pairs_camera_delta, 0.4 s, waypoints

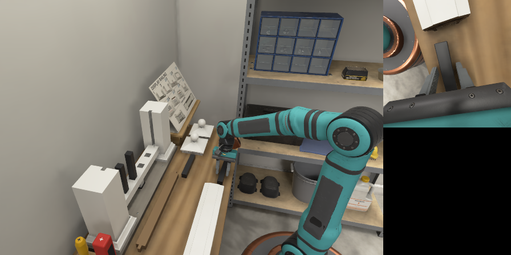R 151 219 1249, -7 95 32, -95 -16 27, 39. Base. Camera 1637, -1 -84 -54

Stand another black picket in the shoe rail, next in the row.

position x=+1 y=+9 z=+6 rotation rx=+0.1 ry=+0.0 rz=+0.0 | base forward=+0 left=+0 turn_left=+0.0
